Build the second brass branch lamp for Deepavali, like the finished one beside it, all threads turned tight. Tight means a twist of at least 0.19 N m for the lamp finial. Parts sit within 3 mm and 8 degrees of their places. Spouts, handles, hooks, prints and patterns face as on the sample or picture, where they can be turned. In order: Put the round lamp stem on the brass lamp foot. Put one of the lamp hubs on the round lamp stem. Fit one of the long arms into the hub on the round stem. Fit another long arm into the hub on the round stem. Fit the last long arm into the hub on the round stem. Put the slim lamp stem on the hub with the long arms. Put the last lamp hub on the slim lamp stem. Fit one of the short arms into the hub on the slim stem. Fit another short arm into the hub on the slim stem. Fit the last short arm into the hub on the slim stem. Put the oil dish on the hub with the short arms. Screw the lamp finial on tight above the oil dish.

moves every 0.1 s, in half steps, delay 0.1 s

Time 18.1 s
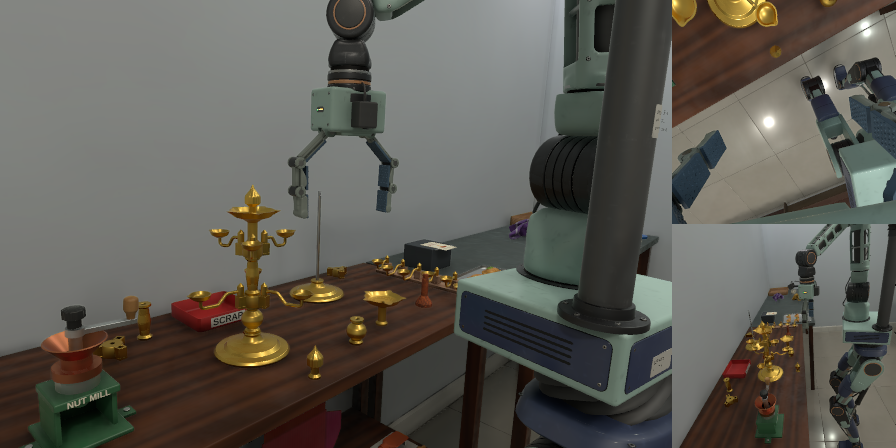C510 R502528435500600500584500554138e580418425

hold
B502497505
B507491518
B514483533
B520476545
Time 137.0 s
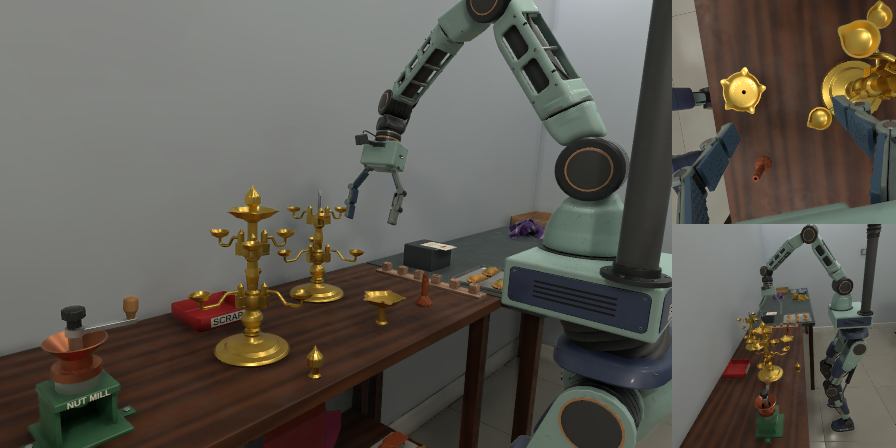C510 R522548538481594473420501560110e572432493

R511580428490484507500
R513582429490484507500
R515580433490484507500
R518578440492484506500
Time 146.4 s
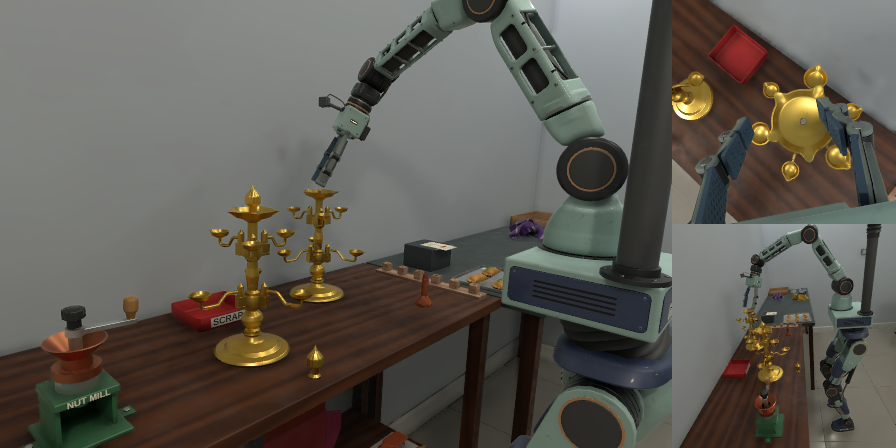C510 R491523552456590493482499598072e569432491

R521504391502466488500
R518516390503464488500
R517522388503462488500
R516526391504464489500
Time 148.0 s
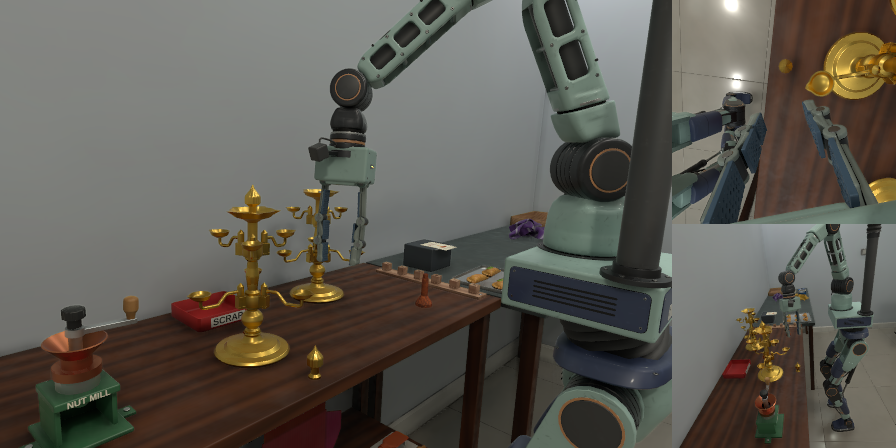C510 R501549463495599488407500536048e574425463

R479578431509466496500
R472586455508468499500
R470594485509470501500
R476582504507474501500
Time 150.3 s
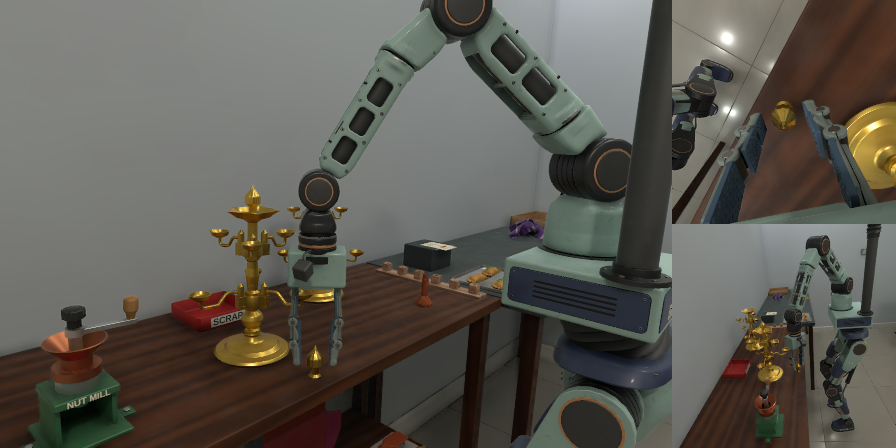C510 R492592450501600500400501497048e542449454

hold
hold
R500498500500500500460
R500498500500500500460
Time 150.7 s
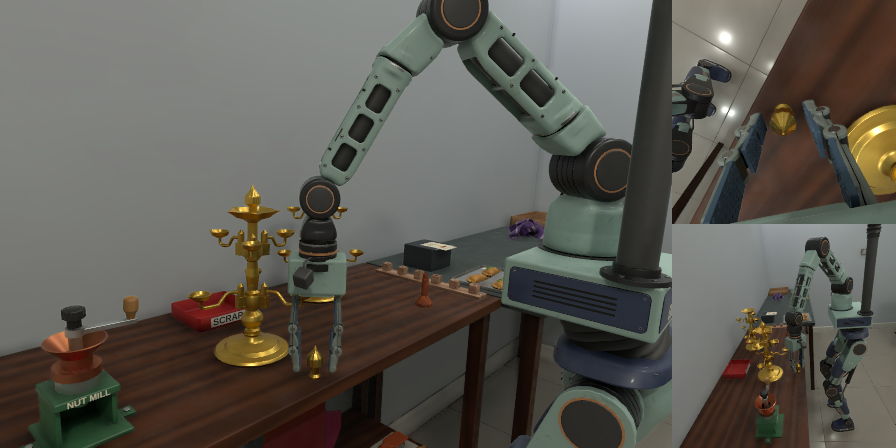C510 R492594450500600500400500497048e541450453

R500500500500500500460e501500493
R500500500500500500463
hold
hold
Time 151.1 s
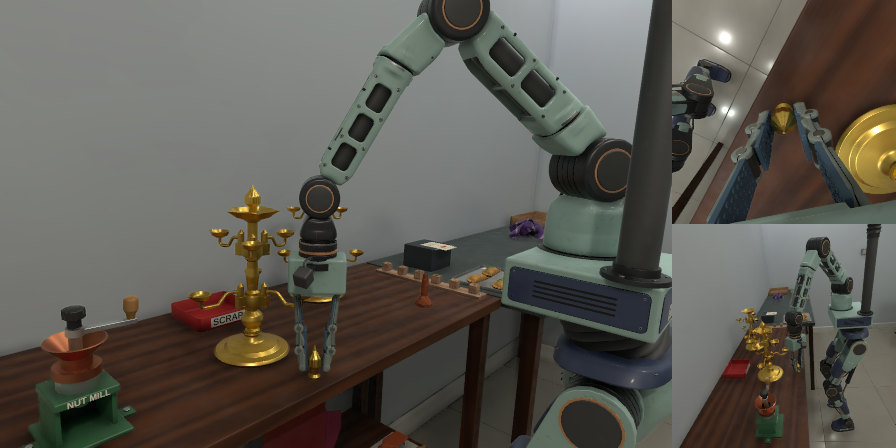C510 R492593450500600500400500497027e542450453

hold
hold
R500486500
R502470499
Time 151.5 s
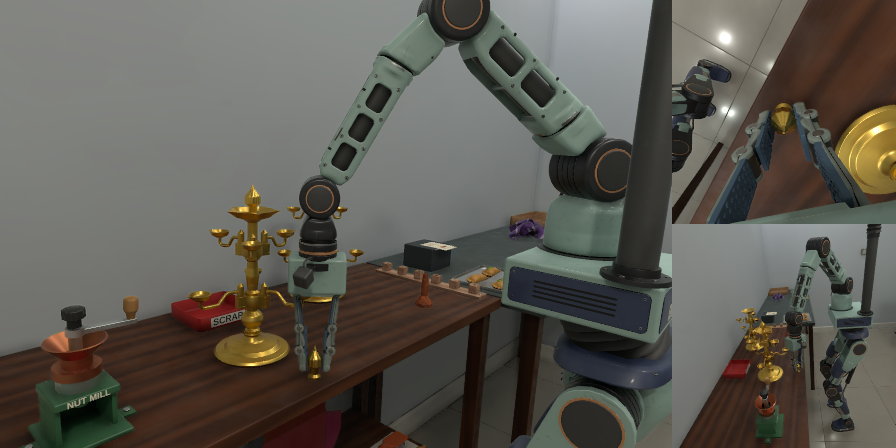C510 R492593450500600500400500497026e542450453

R513446494
R524428496
R540422513
R550422535
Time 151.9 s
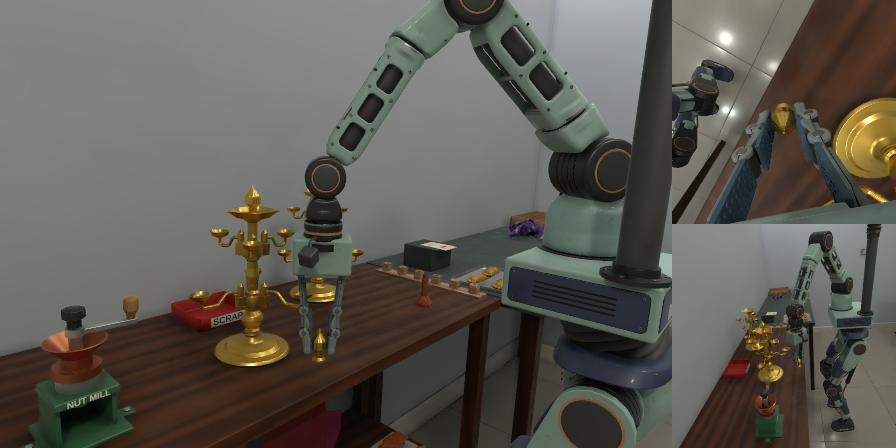C510 R495583449500600500400500497026e548443453

R541428561
R525430579
R513434586
R506434591e540476528
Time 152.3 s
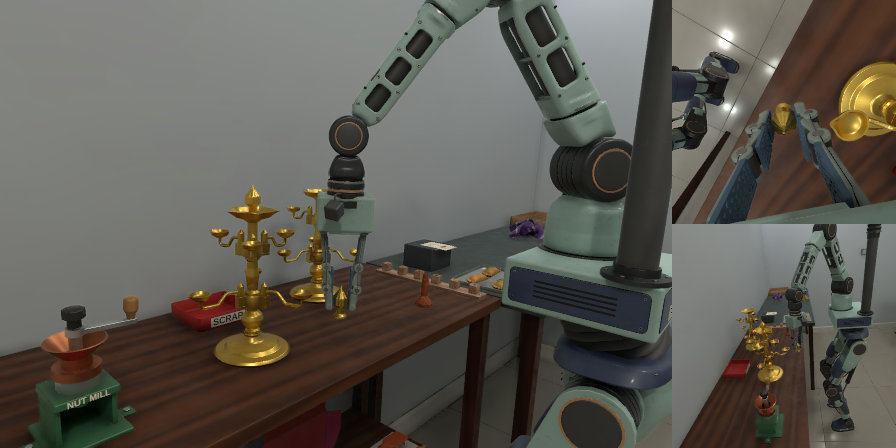C510 R503567461499600500400499497026e563431460

R503438592
R499440594
R494440594
R493440595
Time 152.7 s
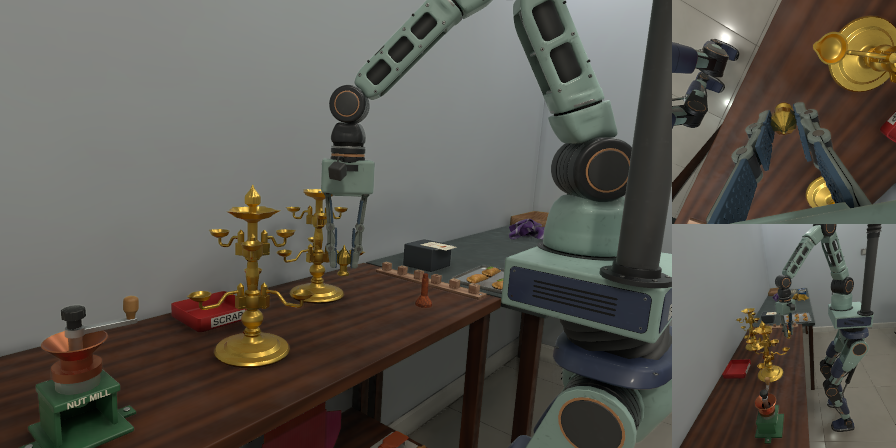C510 R504555478500600500400500497026e571427467

R493442595
R491444595
R489444596
R486446595
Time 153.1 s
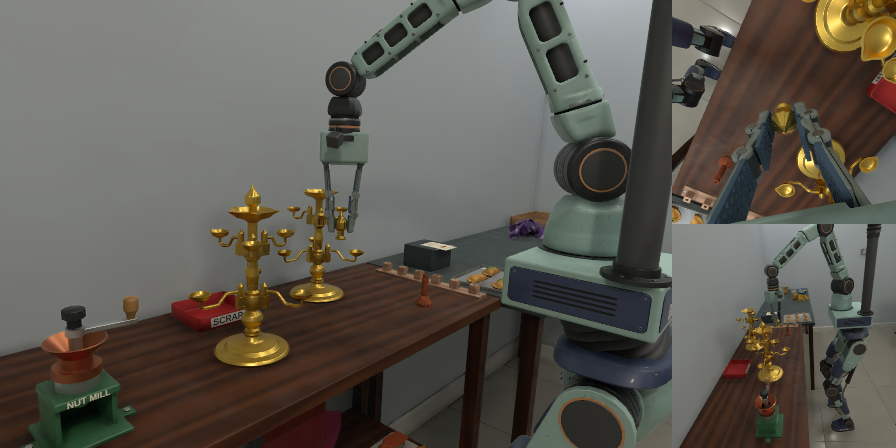C510 R502540501500600500400500497026e573426473

R484446596
R483446597
R483448597
R482450599e469526535
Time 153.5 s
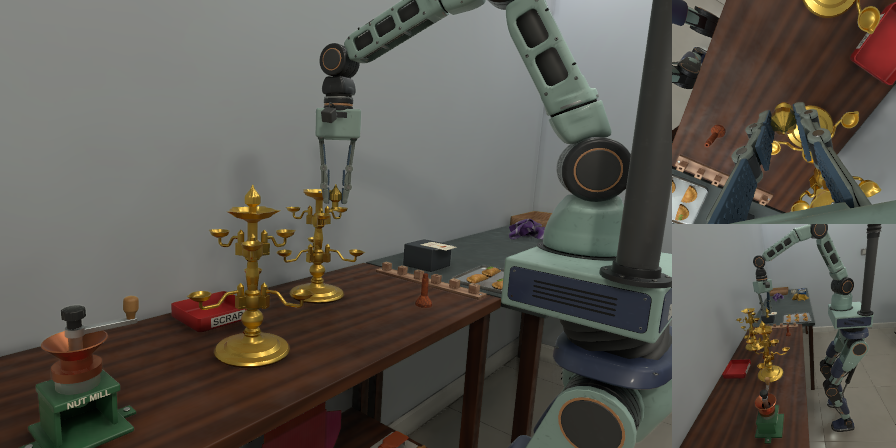C510 R499530520500600500400500497026e570429480

R477452599
R474454596
R475458593
R475464589
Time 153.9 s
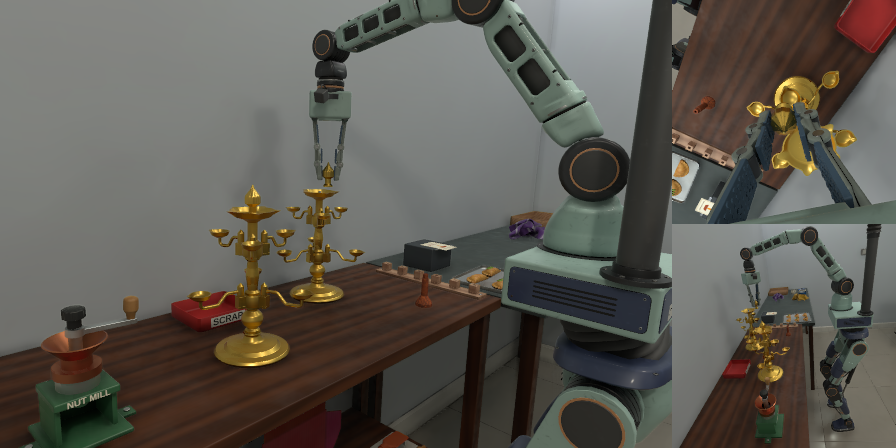C510 R494518543501600500400501497026e562436489

R478476566
R482488540
R491494519
hold
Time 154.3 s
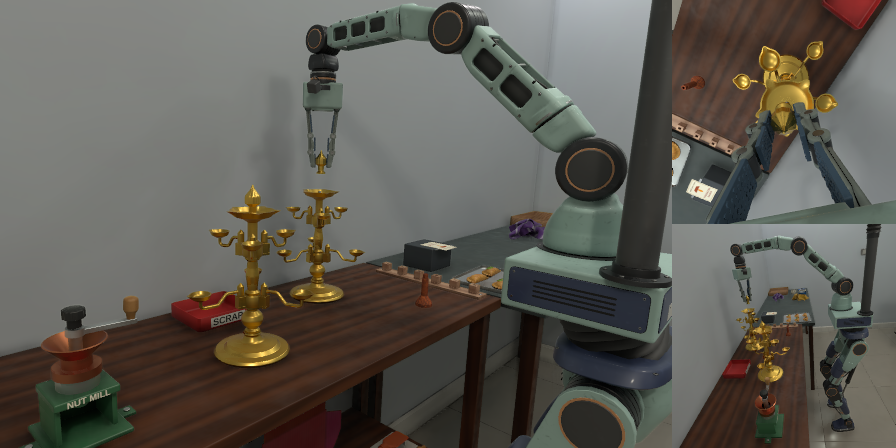C510 R489513558501600500400501497026e555446500

hold
hold
R499510503
R501524508
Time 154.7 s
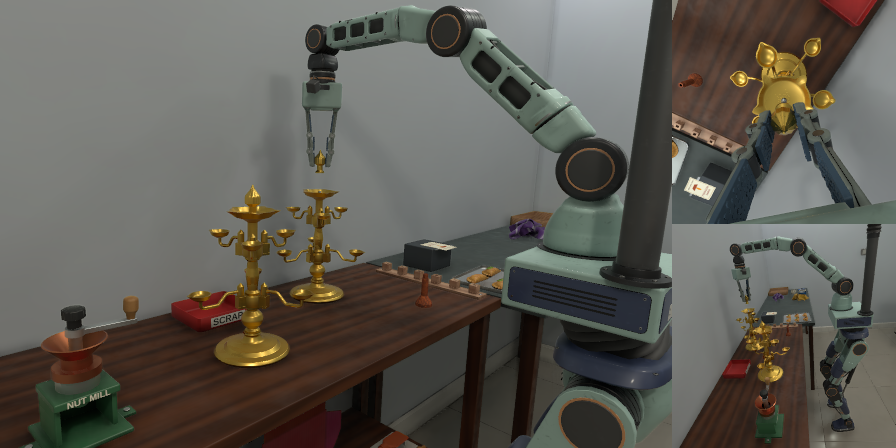C510 R489513559500600500400500497026e555447500

R501538508
R502544504
R501536502
R500524500
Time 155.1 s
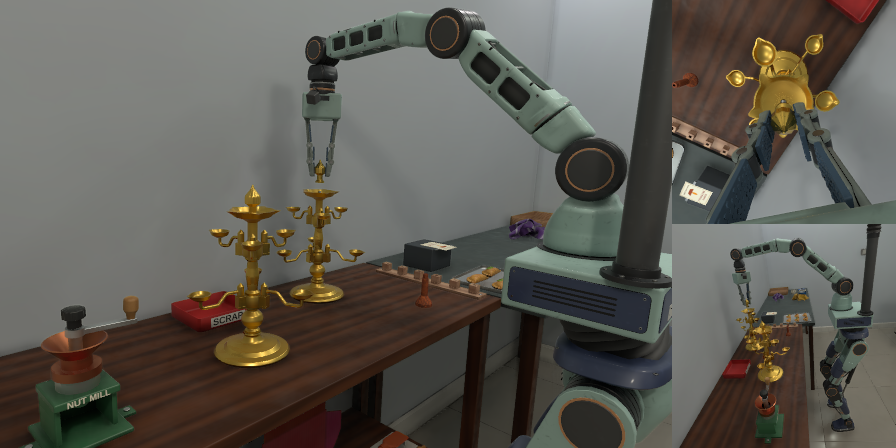C510 R489520560500600500400500497026e555447501

R499514498
R499510498
R499506498
R502506499
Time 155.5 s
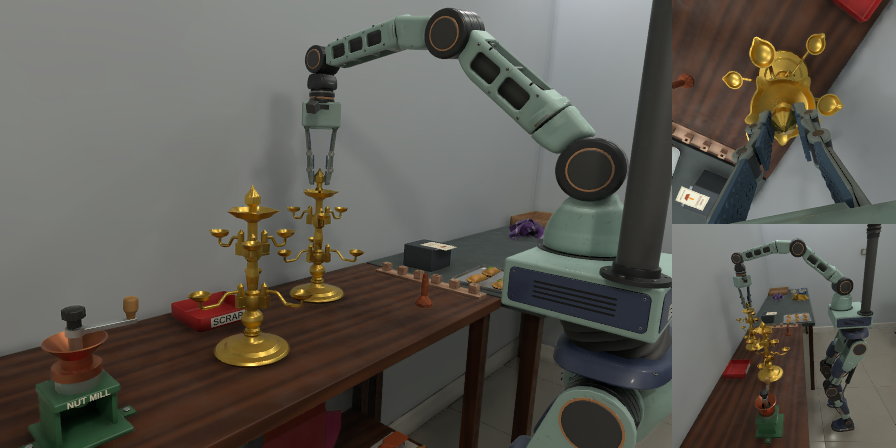C510 R489525560500600500400500497026e555448501

R500510500
R500512500
R500506500
hold
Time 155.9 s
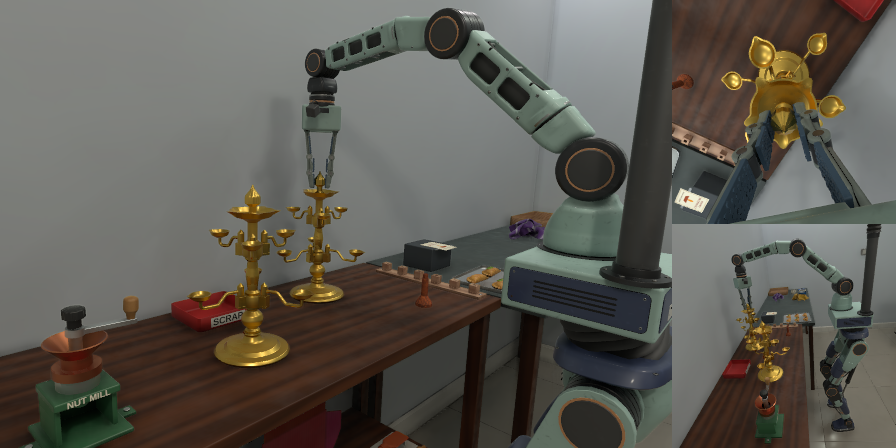C510 R489527560500600500400500497026e554448501

hold
R499502498501544502500
R499502498500590500500e487502484
R499502498498606501500
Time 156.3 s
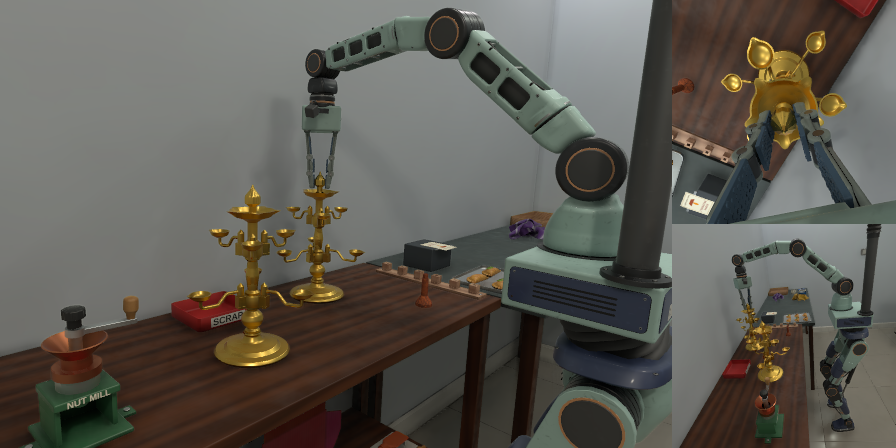C510 R489527560500600500401500510026e554448501

R499502498498608501500
R497502499498610501500
R497502499500608500500
R497502499500610500500e481508482
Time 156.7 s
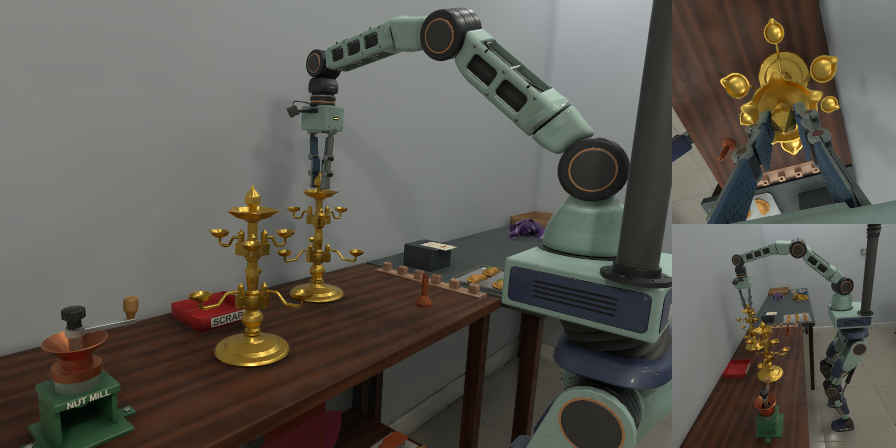C510 R490527560500600500438500579026e551448498

R497502499498610501500
R497502499498612501500
R497502499497610499500
R497502499497610499500
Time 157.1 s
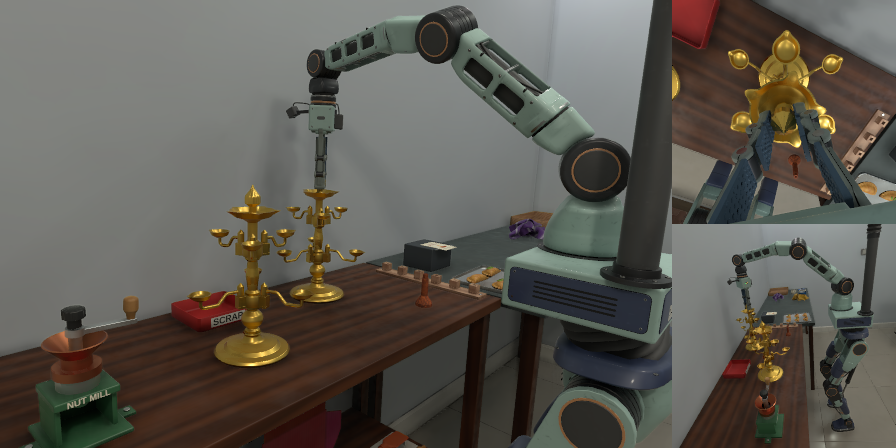C510 R490527560500600501516500599026e548449494

R497502499498608501500
R497502499498610501500e481512486
R496504500498608501500
R496504500498610501500
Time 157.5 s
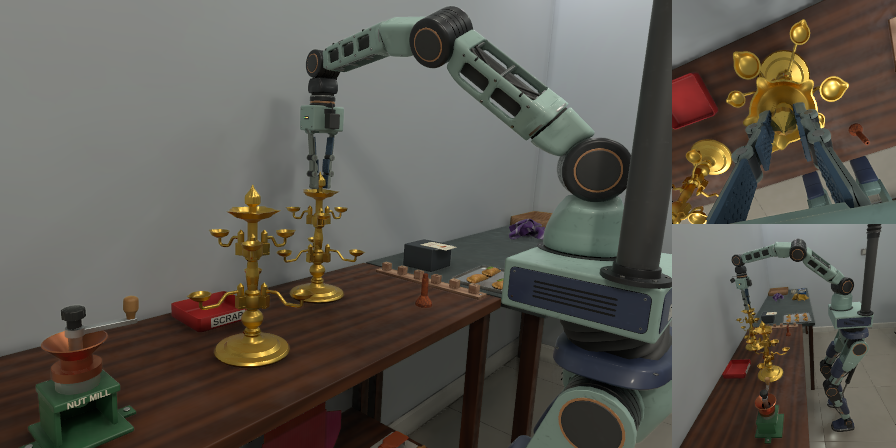C510 R490527560500600501583499556026e545452491

R497504499498608501500
R497504499498610501500
R497504499498610501500
R498504501498610501500e484516487
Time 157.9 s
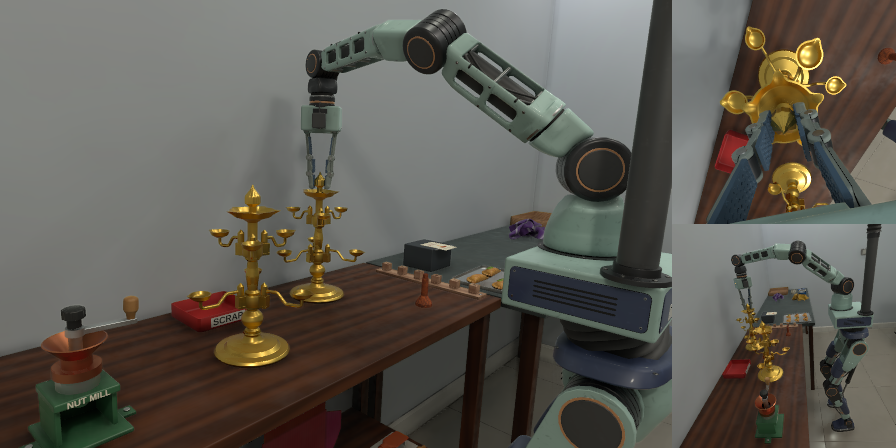C510 R489527560500600500599500487026e542454489

R498504501500610500500
R498504501500610500500
R498504501500610500500
R498504501499610498500
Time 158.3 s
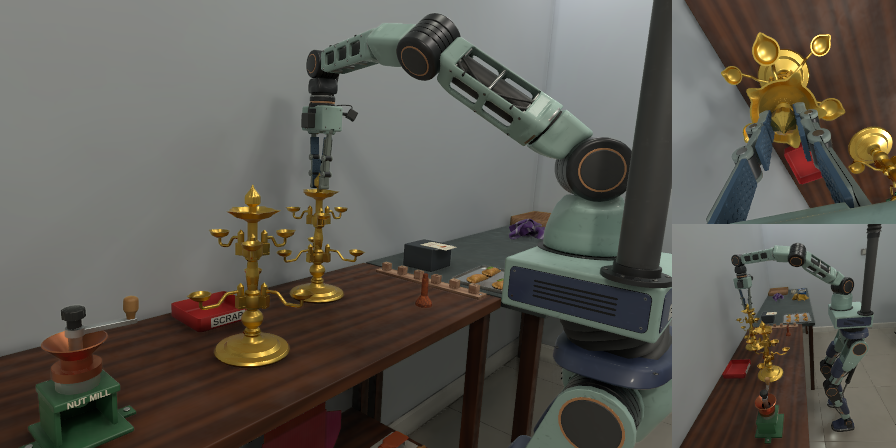C510 R489527560500600500550500413026e539457487

R498504501497610499500e484522494
R498504501497610499500
R497504499497602499500
R497504499498562501500
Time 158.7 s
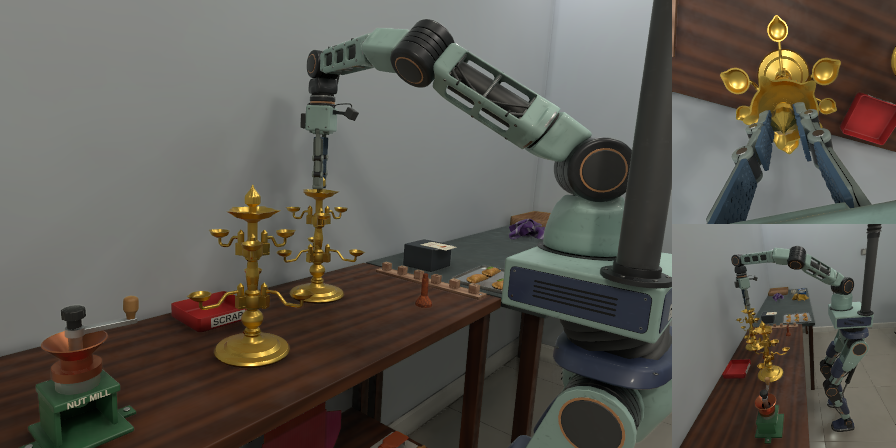C510 R489527560500600501470500405026e536460485

R497504499498522501500
hold
hold
R497504499498498501511
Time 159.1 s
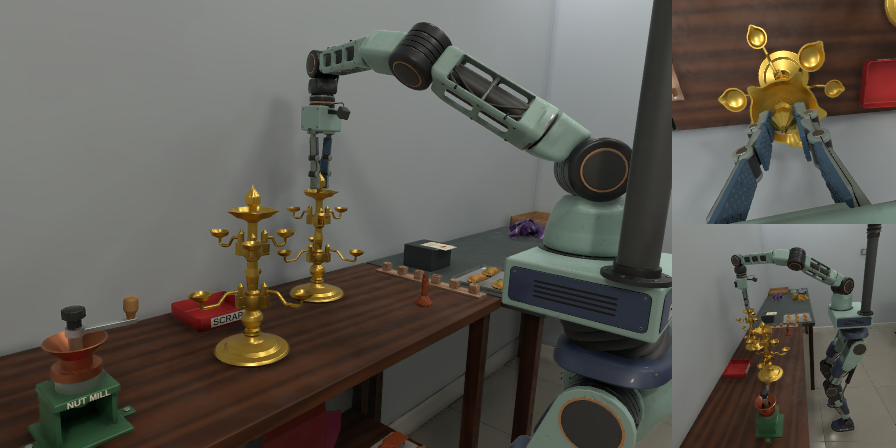C510 R489527560500600501444501417026e536461485

hold
hold
hold
R503500501500492500500
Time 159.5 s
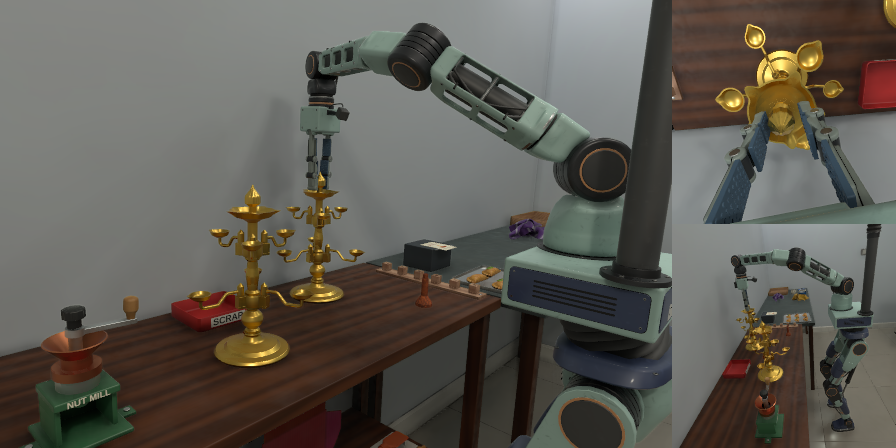C510 R489527560500600500445500417037e535461485

R501500502500456500500
R500500500500416500500
R500498500501396502500e510488502
R500498500501392502500
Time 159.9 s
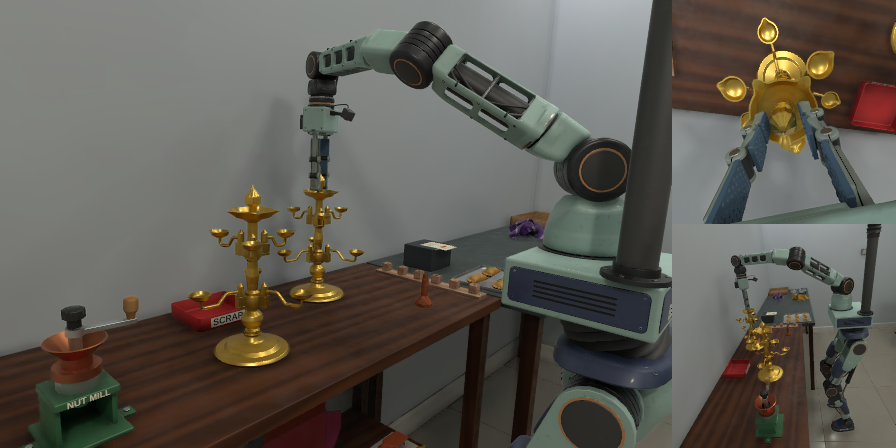C510 R489527560500600500474500403037e537460486

R500500500503392501500
R501500502503394501500
R502500499500394500500
R500500500500390500500
